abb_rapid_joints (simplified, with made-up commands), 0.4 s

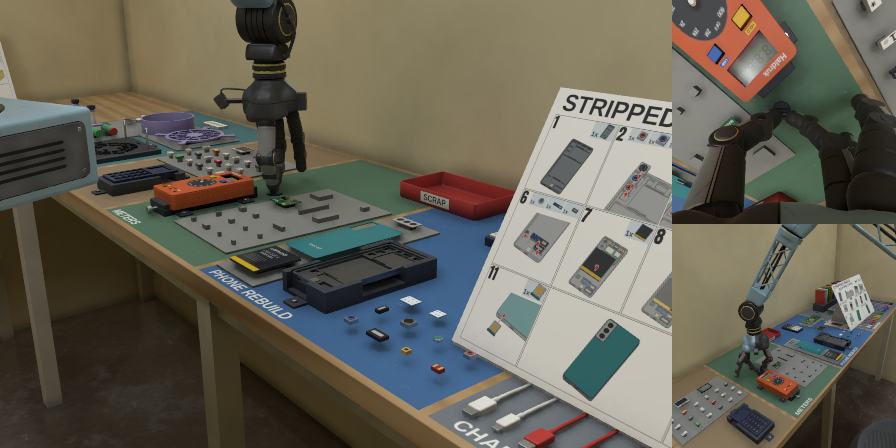R joints -10 48 -2 99 3 33 -18, 739 99 36, 0 0 -100, 91 41 0, 4, tips 0 -15 177, 30 96 176, 0 12 179, -30 96 176. Torso joints 510. Camera -325 -747 390, 79 53 -32, 55 -83 -2
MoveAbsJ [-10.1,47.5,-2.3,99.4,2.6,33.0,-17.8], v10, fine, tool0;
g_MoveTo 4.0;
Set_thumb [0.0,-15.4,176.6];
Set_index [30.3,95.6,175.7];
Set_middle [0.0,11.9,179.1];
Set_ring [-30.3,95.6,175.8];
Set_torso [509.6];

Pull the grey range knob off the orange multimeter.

MoveAbsJ [-10.1,47.0,-2.3,99.5,2.6,33.3,-17.8], v10, fine, tool0;
g_MoveTo 14.1;
Set_thumb [0.0,-19.4,175.6];
Set_index [30.3,123.8,157.6];
Set_middle [0.0,17.5,177.9];
Set_ring [-30.3,123.8,157.6];
